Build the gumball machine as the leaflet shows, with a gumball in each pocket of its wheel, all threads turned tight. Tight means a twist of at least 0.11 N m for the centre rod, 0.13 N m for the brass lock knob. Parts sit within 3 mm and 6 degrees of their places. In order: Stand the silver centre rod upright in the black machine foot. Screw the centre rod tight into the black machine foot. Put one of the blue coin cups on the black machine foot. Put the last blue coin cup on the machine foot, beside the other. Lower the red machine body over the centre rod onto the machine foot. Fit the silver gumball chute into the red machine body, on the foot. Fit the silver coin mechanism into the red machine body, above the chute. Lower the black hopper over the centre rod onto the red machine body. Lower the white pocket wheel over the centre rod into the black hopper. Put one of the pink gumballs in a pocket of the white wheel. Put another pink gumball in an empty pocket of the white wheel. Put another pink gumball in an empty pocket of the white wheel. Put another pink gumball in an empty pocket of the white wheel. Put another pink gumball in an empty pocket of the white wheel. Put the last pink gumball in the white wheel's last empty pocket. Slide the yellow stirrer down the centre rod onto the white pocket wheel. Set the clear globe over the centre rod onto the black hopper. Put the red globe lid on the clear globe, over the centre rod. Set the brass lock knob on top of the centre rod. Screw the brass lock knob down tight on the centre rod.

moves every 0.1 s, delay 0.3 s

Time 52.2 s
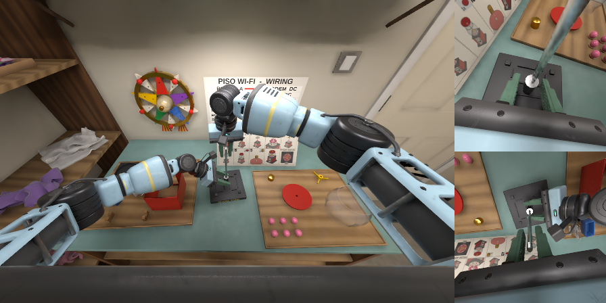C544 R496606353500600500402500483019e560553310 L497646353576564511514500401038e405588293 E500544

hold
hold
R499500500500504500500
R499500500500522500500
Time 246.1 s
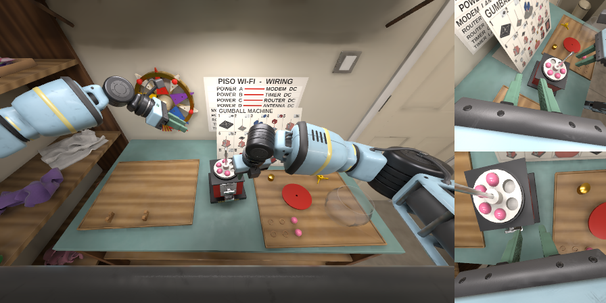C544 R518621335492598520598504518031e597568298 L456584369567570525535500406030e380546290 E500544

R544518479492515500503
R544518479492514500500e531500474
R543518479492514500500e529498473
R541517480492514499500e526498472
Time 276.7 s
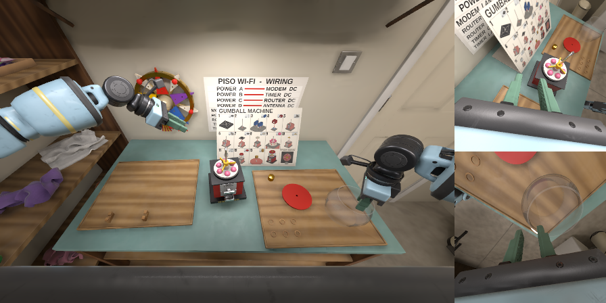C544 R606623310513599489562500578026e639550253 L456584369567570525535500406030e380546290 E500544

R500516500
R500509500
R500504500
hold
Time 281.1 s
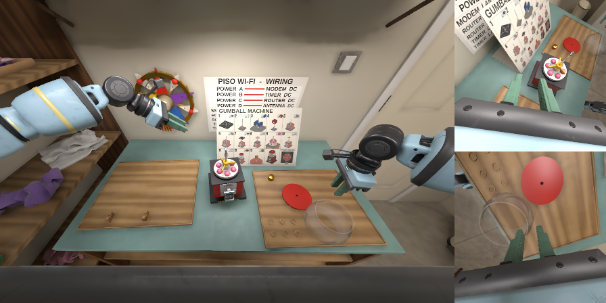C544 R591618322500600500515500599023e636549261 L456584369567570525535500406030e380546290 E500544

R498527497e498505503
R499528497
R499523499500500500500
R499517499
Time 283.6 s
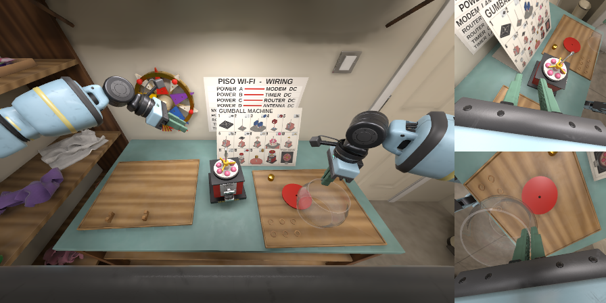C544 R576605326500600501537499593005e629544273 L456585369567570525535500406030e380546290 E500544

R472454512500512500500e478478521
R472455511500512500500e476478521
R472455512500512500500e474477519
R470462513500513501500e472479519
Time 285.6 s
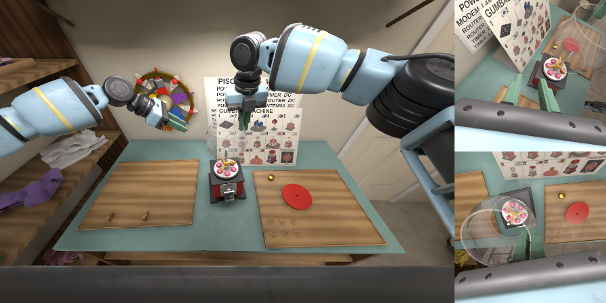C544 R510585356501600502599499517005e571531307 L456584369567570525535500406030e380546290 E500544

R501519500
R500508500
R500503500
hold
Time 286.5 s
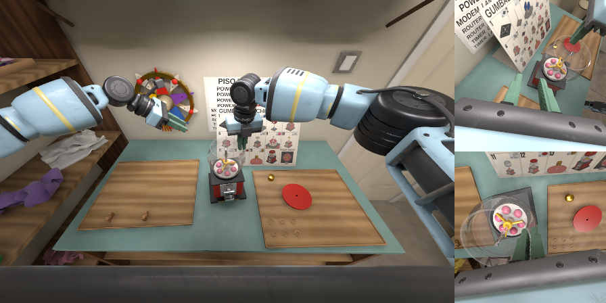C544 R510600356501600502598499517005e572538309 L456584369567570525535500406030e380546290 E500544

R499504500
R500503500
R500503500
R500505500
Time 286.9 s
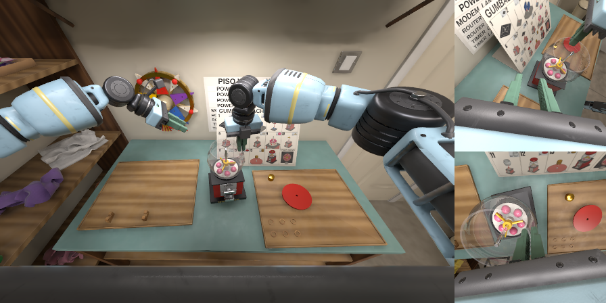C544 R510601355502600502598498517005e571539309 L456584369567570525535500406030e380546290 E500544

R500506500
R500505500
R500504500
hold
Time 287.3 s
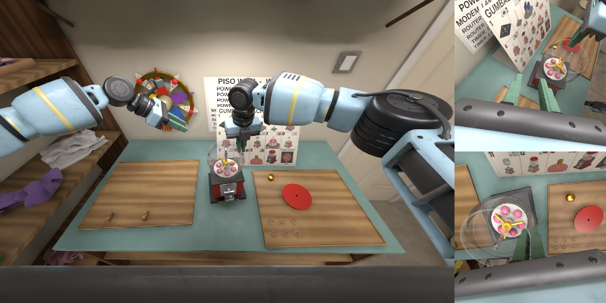C544 R510604355502600502598498517005e571540309 L456584369567570525535500406030e380546290 E500544

hold
hold
R499500500500500500510
R499500500500500500509
hold
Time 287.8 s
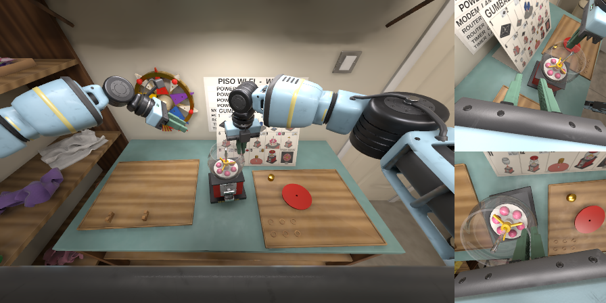C544 R510605355502600502598498517005e571541309 L456584369567570525535500406030e380546290 E500544

hold
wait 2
R500489500
R500476500e501485498
R500464499e500479497
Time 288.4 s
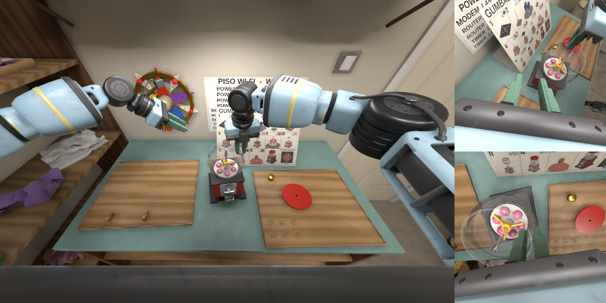C544 R510605355502600502598498517014e571541309 L456585369567570525535500406030e380546290 E500544

R500460499e499479497
R500463500e498482497
R500474499e498487498
R500485500
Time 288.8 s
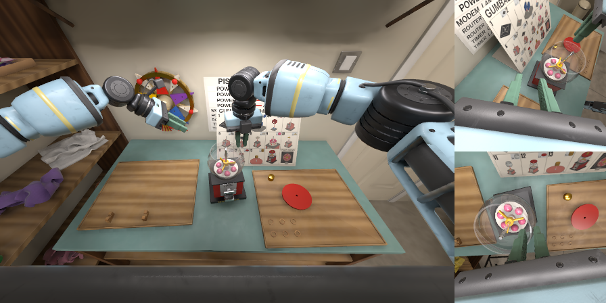C544 R510589355502600502598498517014e571533308 L456584369567570525535500406030e380545290 E500544

R500496500
hold
hold
hold
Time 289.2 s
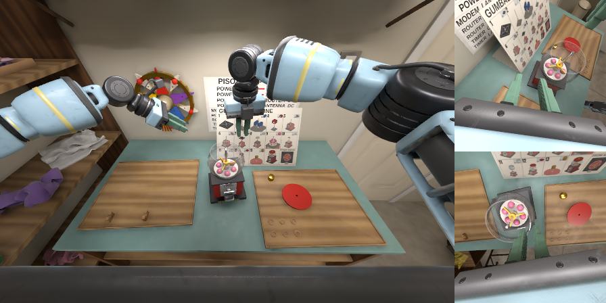C544 R510583355502600502598498517014e570530307 L456584369567570525535500406030e380546290 E500544

B500497500
B500492500
B499486500
B499480500
B499475500
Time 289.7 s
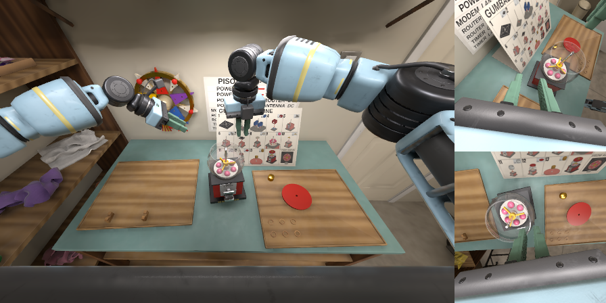C544 R510583355502600502598497517014e571530307 L456584369567570525535500406030e381546290 E500544

B498471500
B498468500
B498466501
B498466501
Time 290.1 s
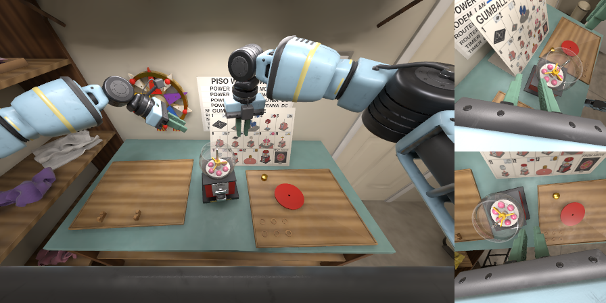C544 R510583355502600502598498517014e570530307 L456584369567570525535500406030e380546290 E500544

B498465500
B498466500
B498468500
B499470500
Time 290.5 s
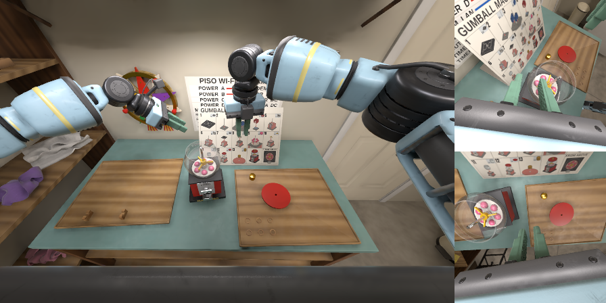C544 R510583355502600502598498517014e570530307 L456584369567570525535500406030e380546290 E500544

R499500500500499500500 B499473500
B499478500
B499484500
B499489500
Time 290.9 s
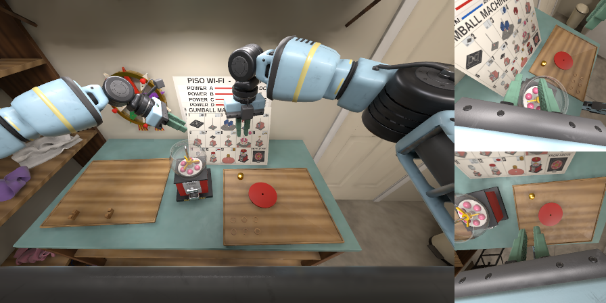C544 R510583355502600502598498518014e568530307 L456584369566571525535500406030e378545290 E500544

hold
hold
hold
R499500500
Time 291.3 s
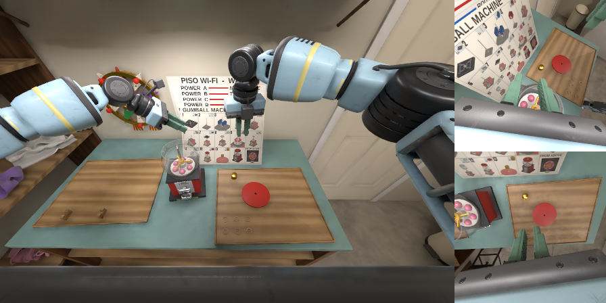C544 R509583355502600502598498518014e570530307 L456584369566571525535500406030e379546290 E500544

hold
hold
hold
hold
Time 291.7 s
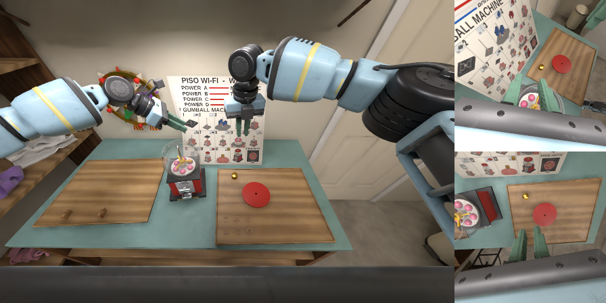C544 R510583355502600502598498518014e570530307 L456584369567570525535500406030e380546290 E500544

R504506498500501500500 L503502498498498501500
R510514496501502500503 L509505496496495502500
R518525493502503500500 L517509492494492504500
R525534490502505501503 L522512489491489506500
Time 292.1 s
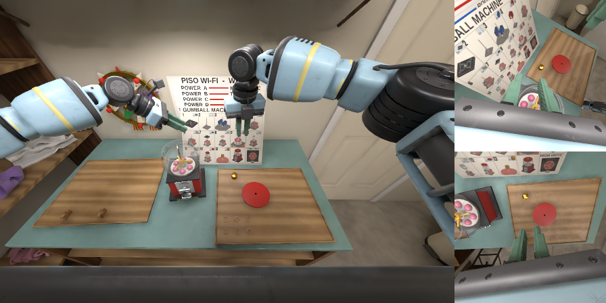C544 R511585354502600502599498517014e571530307 L457585368565572525537498407030e380545290 E500544

R529540488502506501500 L525513487489487507500
R530542488502506501500e534516492 L527514486489486507500
R530542488502507501500e532515490 L526515486489486507500
R530542488503507500504e530517489 L525514486488486507500
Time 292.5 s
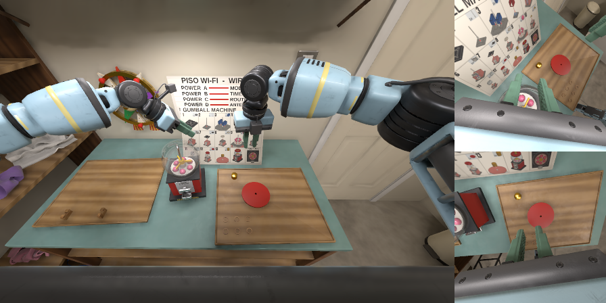C544 R520598351502600505599498511020e584536306 L465590364556579525550491414030e384541293 E500544

R530543488503506500500e528519488 L526509486489485507500
R531543487502506501503e527519488 L526507486490484508500
R531542488502506501500 L526506486492484508500e532482512
R530542488502506501500 L525512486493485508500e534486511
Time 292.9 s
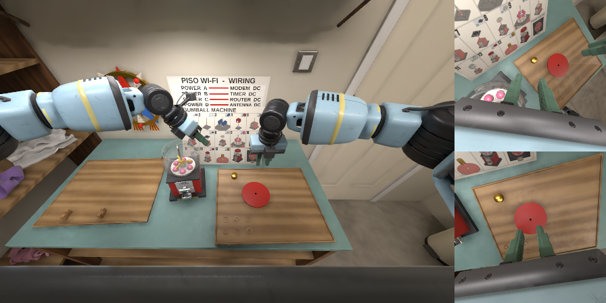C544 R533617345502600509600498501024e597544301 L477595358542588521569484429030e395534299 E500544

R528540488503506500500 L523524488494486507500e534495511
R526537489503506500503 L521540489495486506500e535506512
R520529492501504501500 L520550489496486506500e536514512
R513516496501502501500 L520549489497487506500e538517510
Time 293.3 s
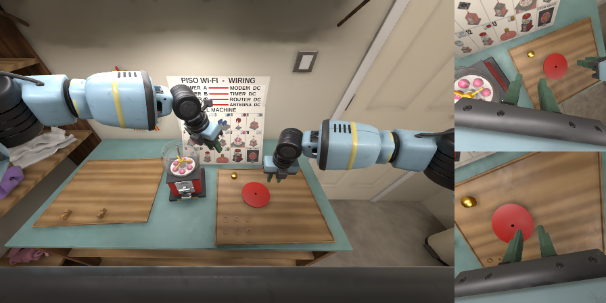C544 R546635340502599512600499492027e607552295 L488601353527594519585486449030e409529304 E500544

R506508498501501500500 L520549488496487506500e539521509
R502503499 L520549489496487506500e540525507
L519548489497487506500e540528504
L519543490497488505500e538527500
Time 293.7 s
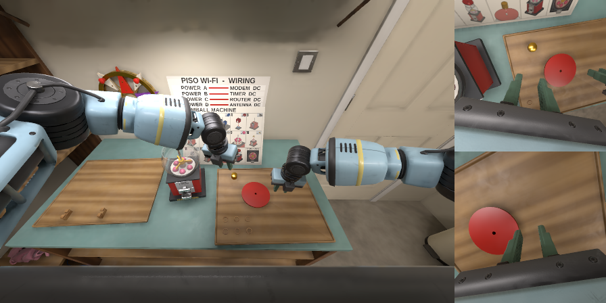C544 R553644337502599514599500488030e611556292 L498625347513598517595493470030e426536308 E500544

L514533492498491504500
L509521495499495503500
L503509498
L501503499500499500500
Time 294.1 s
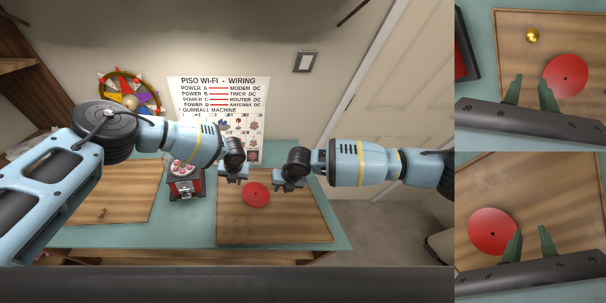C544 R553644337502599514599500487030e611556292 L504641344503599514599499485030e442548309 E500544

L500500500
hold
R500501500 L500500500
R500505500 L499505501
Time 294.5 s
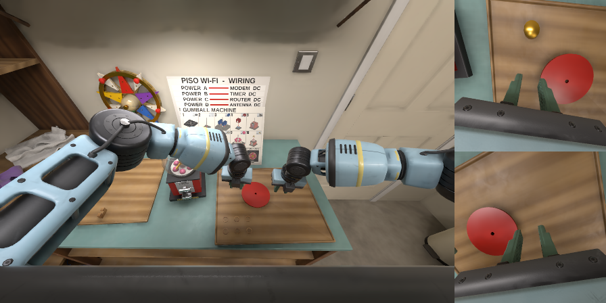C544 R553644337502599514599500488030e611556292 L505644343502599514599500487030e444550309 E500544

R500510500 L498510502
R499517501 L498517502
R499523502 L498521503
R499524501 L499521502
R498519501 L501516501
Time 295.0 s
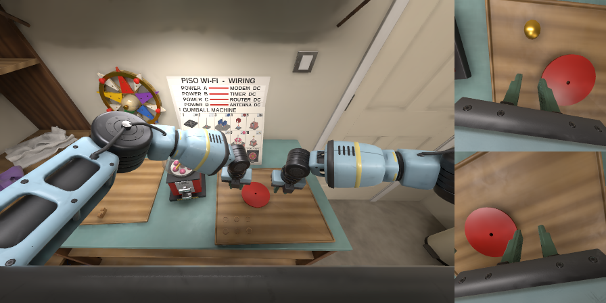C544 R553647337502599514599500488030e610558292 L505647344502599514599500487030e444553309 E500544

R496511501 L503509500
R495505500 L505503499
R494501501 L506500499
R494500501 L505500499
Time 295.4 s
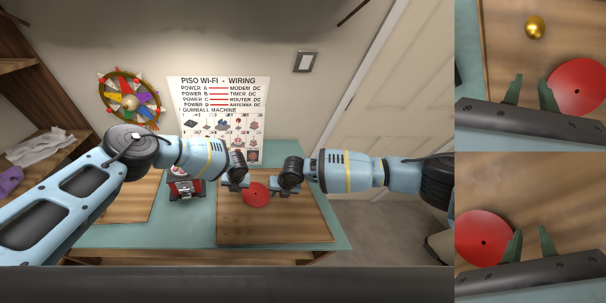C544 R552656337502599514599500488030e607563293 L505655344502599514599500487030e446559308 E500544

R495500501 L504500499
R495500500 L505500499
hold
hold
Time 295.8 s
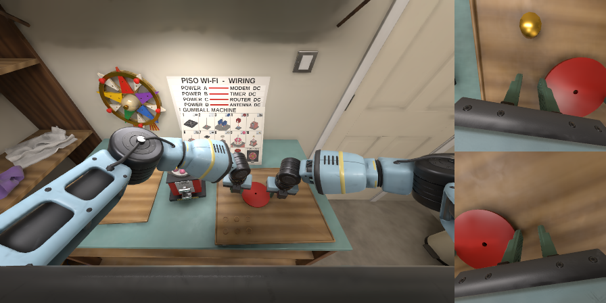C544 R550657338502599514599499487028e606564294 L506655344501599514599501487029e447559308 E500544

R495498500 L505498499
R495494500 L504495499e502494501
R495488500 L504488500e500489502
R495482500 L504482500e497487502
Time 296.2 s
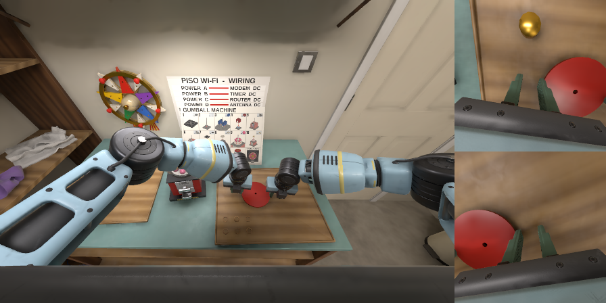C544 R550657338503599514599499487028e606564294 L506655344501599514599501487029e448559307 E500544

R492477500 L501476501e493484503
R489471502 L498472502e489480503
R485466504e496482505 L493466504e485477503
R481461506e493479507 L490461506e481474502
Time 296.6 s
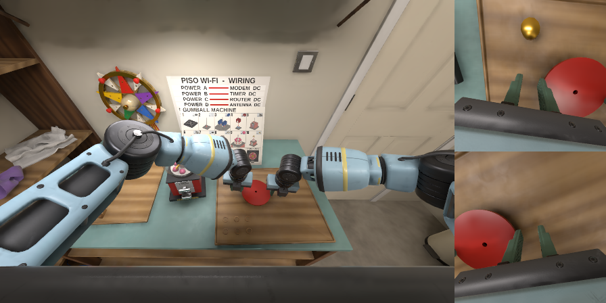C544 R550650338503599514599499487028e607560294 L505648344501599514599501487029e446554308 E500544

R479458507 L487458507e479472501
R478458506 L486458506e479474499
R478457507 L487456508e480474498
R479456507500499501500 L487456508e481475497
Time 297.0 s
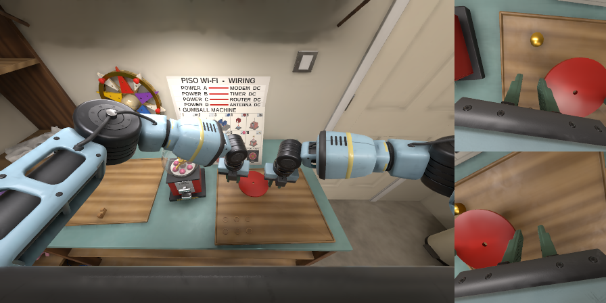C544 R544634340503599514599499487029e605552297 L500633347501599514599501487029e438542309 E500544

R479458507 L486459506e481478496
R478456508 L486456508e482477494
R478456507 L486456508e483479494
R479457506 L486457507e484481494
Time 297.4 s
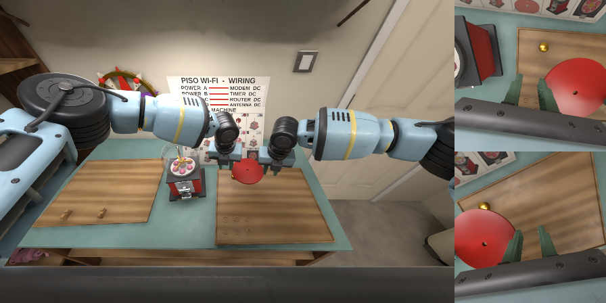C544 R536616344503599514599499487029e600543299 L492615350501599514599501487029e429532308 E500544

R479457507 L486457507e485481493
R478458508 L486458508e486482492
R476468508 L483468509e487488494
R474479509 L481479510
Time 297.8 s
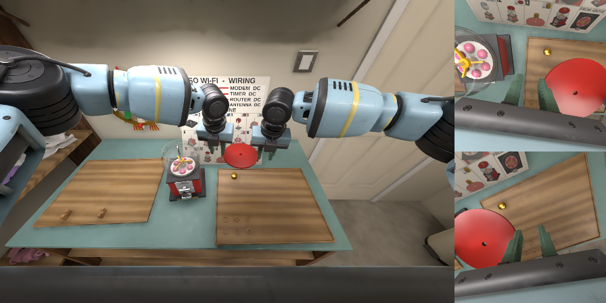C544 R528598348503599514599499486028e594535302 L485596354501599514599501487029e422523305 E500544

R476492509 L483492509
R480501507 L487500507
R487503503 L495502504
L501500501
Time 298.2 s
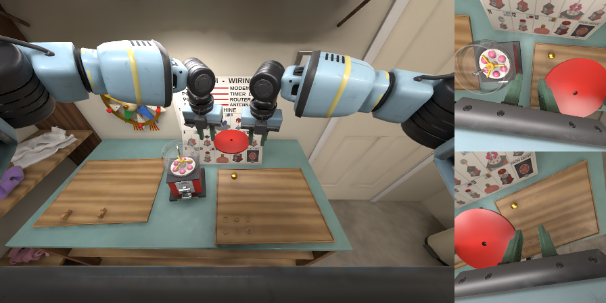C544 R520589352503599514599499486029e584531304 L476587358501599514599500487029e416520303 E500544

hold
hold
R496499500
hold
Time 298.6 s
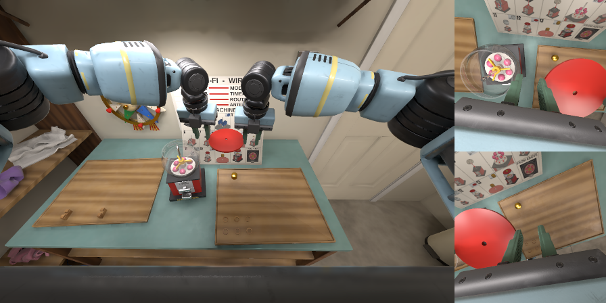C544 R517590353503599514599499486028e582531305 L473588359501599514599501487029e415521303 E500544

B500501500
B500502500
B500504500
B500505500
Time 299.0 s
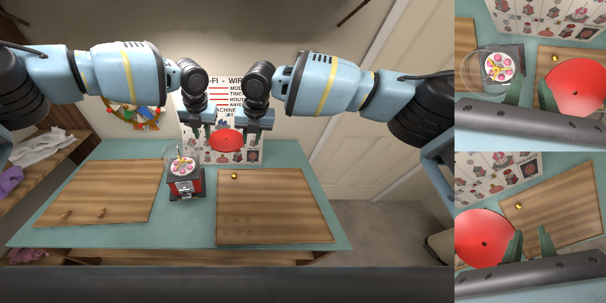C544 R517590353503599514599499486028e582532305 L473588359501599514599501487029e415521303 E500544

B500506500
B500507500
B500509500
B500510500
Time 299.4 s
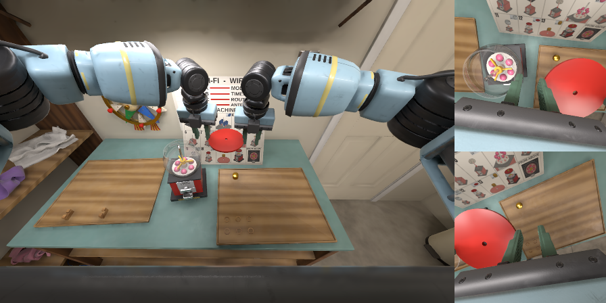C544 R517590353503599514599499486028e582532305 L473588359501599514599501487029e415521303 E500544

B500510500
B500510500
B500510500
R497499499 B500510500
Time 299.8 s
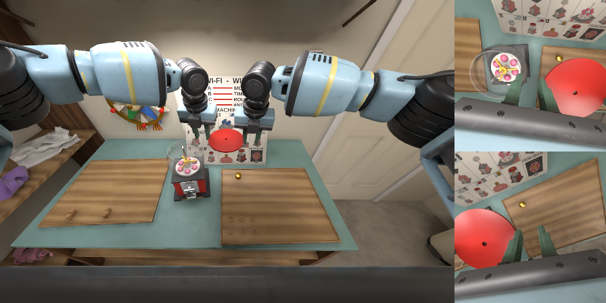C544 R517590353503599514599499486028e583532305 L473588359501599514599501487029e416521303 E500544

B500510500
B500509500
B500508500
B500507500
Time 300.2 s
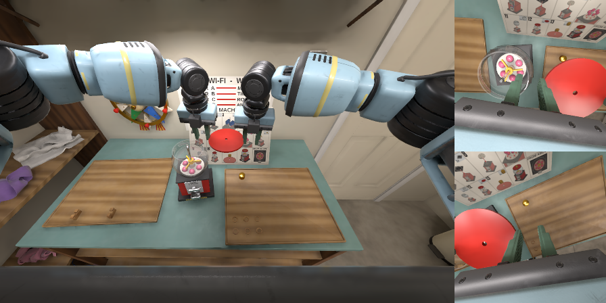C544 R517590353503599514599499486028e582532305 L473588359501599514599501487029e415521303 E500544

B500507500
B500506500
B500504500
hold
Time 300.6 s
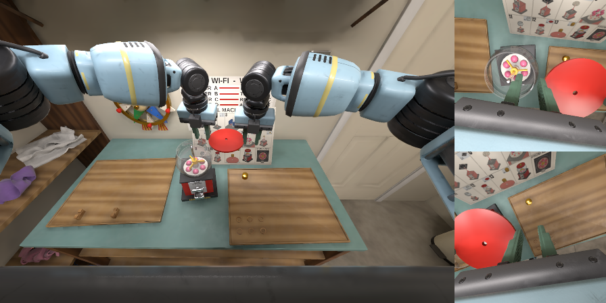C544 R517590353503599514599499486028e582532305 L473588359501599514599501487029e415521303 E500544

B500501500
hold
B500502500
B500504500
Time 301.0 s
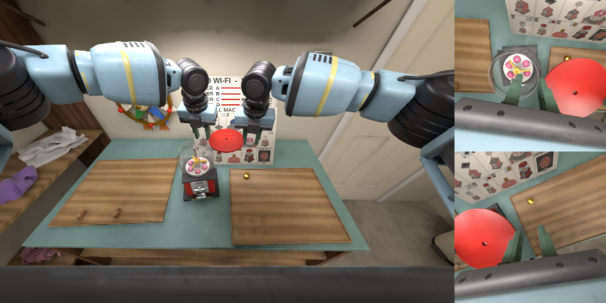C544 R517590353503599514599499486028e582532305 L473588359501599514599501487029e415521303 E500544

B500506500
B500507500
B500508500
B500509500
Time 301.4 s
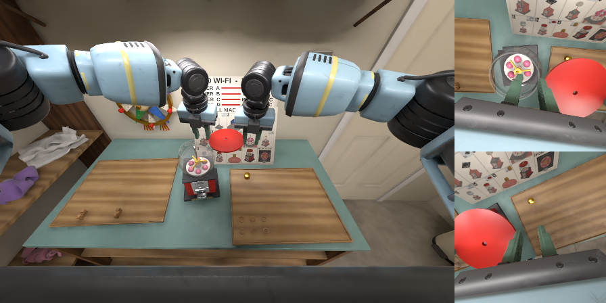C544 R517590353503599514599499486028e582532305 L473588359501599514599501487029e415521303 E500544

B500510500
B500510500
B500510500
B500510500
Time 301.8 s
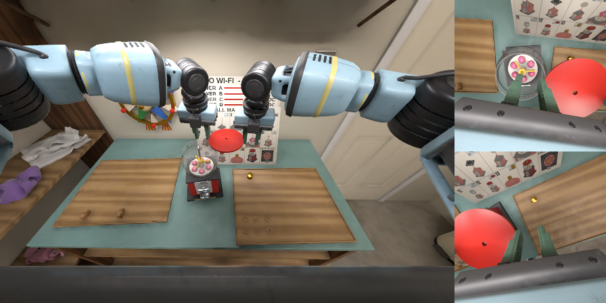C544 R517590353503599514599499486028e582532305 L473588359501599514599501487029e415521303 E500544

B500509500
B500509500
B500508500
B500507500
